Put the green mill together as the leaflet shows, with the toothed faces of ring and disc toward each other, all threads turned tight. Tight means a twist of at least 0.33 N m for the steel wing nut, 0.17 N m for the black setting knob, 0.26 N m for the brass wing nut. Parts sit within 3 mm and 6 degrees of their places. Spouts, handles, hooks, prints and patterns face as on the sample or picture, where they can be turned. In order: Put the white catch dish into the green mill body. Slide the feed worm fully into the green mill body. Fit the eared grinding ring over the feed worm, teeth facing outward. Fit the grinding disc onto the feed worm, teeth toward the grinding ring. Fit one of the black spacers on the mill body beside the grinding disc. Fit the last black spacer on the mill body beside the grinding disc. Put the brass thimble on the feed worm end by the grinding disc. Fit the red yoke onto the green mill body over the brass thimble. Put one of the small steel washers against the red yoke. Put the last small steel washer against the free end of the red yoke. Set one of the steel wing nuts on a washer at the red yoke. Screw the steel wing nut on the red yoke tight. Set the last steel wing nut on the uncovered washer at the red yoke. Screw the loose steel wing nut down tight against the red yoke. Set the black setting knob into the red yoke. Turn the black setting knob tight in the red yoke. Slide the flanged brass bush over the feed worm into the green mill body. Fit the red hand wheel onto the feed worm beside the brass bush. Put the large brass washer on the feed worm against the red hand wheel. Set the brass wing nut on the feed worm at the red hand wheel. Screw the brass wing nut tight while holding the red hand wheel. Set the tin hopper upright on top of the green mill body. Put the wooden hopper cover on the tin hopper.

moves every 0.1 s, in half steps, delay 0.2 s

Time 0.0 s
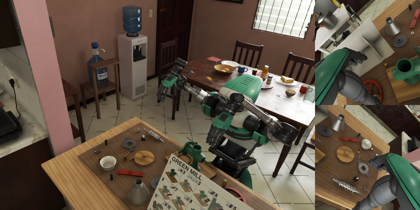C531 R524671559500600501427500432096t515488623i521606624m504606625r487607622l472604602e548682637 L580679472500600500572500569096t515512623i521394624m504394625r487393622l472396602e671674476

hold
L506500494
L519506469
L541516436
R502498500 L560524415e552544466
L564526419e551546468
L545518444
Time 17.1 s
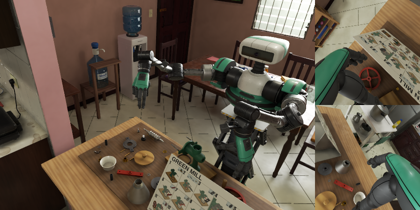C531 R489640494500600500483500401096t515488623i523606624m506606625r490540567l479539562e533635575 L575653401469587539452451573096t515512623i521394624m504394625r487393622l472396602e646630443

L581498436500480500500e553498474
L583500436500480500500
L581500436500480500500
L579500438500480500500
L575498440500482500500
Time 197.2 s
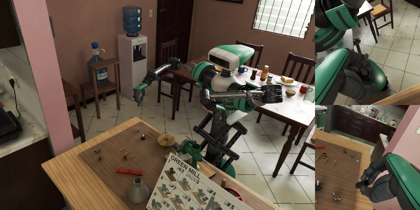C531 R474701604490588454418466453006t514534624i523556625m506554625r489543556l478542551e546671705 L588681505517596477425497433026t515474625i524433625m506433625r490460566l479461559e642627494

B498500451
B498500459
B498500466
B498501474
B499500483
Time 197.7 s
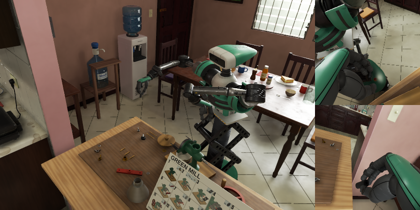C531 R477701629482588456412466467006t514534624i523556625m506554625r489543556l478542551e565671719 L573681514514596474416497446026t515474625i524433625m506433625r490460566l479461559e623627495

Rt500513496
hold
hold
hold
hold
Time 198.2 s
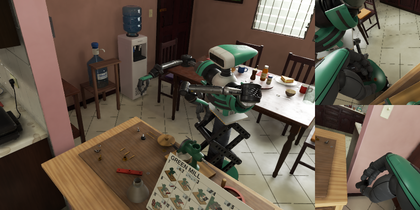C531 R477701632482588457411466468006t514534624i523556625m506554625r489543556l478542551e569671721 L572681515513596474415497448026t515474625i524433625m506433625r490460566l479461559e620627495

R515502479496500492500
R528508455491498482500
R541514430485498475500
R548516418483498471500
R556516411481498469500
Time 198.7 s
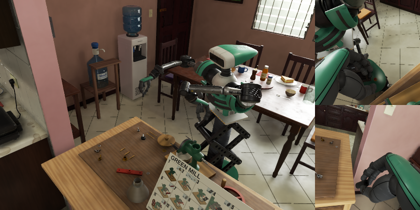C531 R484703622494586450408476470006t515534624i523556625m506554625r489543556l478542551e566673719 L572681515513596474415497448026t515474625i524433625m506433625r490460566l479461559e620627495

R558516409480496467500
R556518409480496467500
R556518407480496467500
R558518407480498467500
R558518407480498467500e466532460
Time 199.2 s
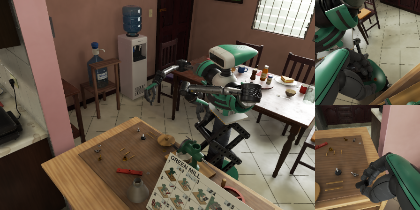C531 R500707597520574436405498469006t515534624i523556625m506554625r489543556l478542551e557681711 L572681515513596474415497448026t515474625i524433625m506433625r490460566l479461559e620627495

R558520407480498467500e466532456
R556520407480496467500
R556520407480496465500
R558520407478498467500
R558522407478498467500
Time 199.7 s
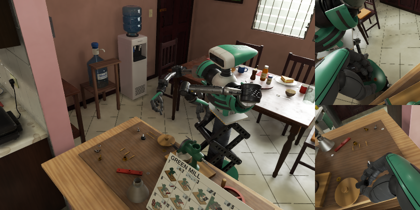C531 R514711575540555427409519464006t515534624i523556625m506554625r489543556l478542551e549691699 L572681515513596474415497448026t515474625i524433625m506433625r490460566l479461559e620627495

R560520407480498467500
R558520407480498467500e489548434
R558522407480498467500e495548432
R558522407480498467500e501550430
R556520411481498469500
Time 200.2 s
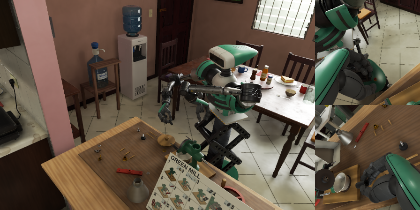C531 R530715551555527421418539457006t515534624i523556625m506554625r489543556l478542551e545704682 L572681515513596474415497448026t515474625i524433625m506433625r490460566l479461559e620627495

R548518424483498473500
R537514442487498479500
R520508467493500488500
R508502490
hold
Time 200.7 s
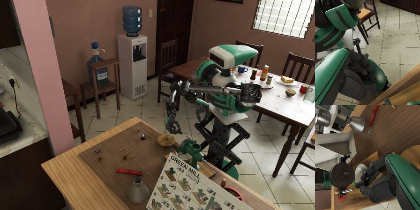C531 R542719533560504420429550450006t515534624i523556625m506554625r489543556l478542551e548714668 L572681515513596474415497448026t515474625i524433625m506433625r490460566l479461559e620627495

hold
hold
hold
R508500496
R516498489
R521498487498500500500
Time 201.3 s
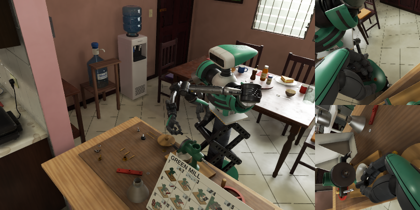C531 R542718533560504420429549450006t515534624i523556625m506554625r489543556l478542551e548714668 L572681515513596474415497448026t515474625i524433625m506433625r490460566l479461559e620627495

R519498487
R512500491
hold
hold
hold
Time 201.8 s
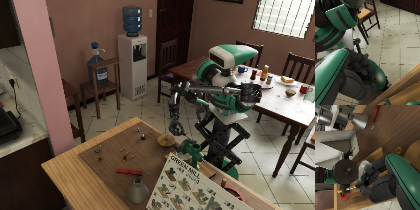C531 R545718530559503420429549449006t515534624i523556625m506554625r489543556l478542551e549716666 L572681515513596474415497448026t515474625i524433625m506433625r490460566l479461559e620627495

R504500498
R508500494500502500500
R508500492
R506500494
hold
R502500498
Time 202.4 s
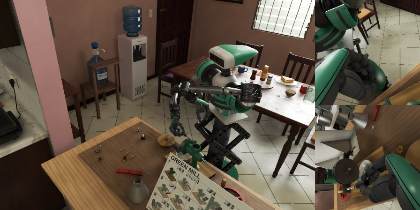C531 R547718529559503419429549450006t515534624i523556625m506554625r489543556l478542551e549717664 L572681515513596474415497448026t515474625i524433625m506433625r490460566l479461559e620627495

hold
hold
R508500490
R515498479
R521498473
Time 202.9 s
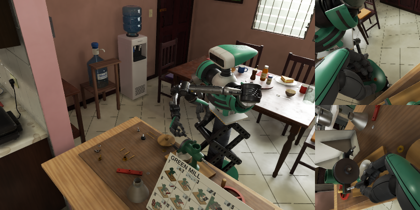C531 R548718527559503419429549450006t515534624i523556625m506554625r489543556l478542551e550717663 L572681515513596474415497448026t515474625i524433625m506433625r490460566l479461559e620627495

R521500473
R521500471
R521500471e503504472
R521500473e503504472
R519498473e507506474
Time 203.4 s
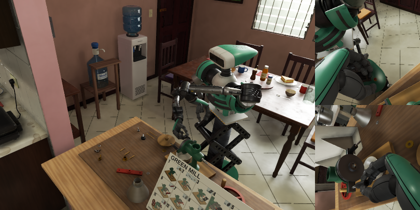C531 R553718521559503419429549450006t515534624i523556625m506554625r489543556l478542551e551720656 L572681515513596474415497448026t515474625i524433625m506433625r490460566l479461559e620627495

R515500477
R511498483
R508498492
hold
hold
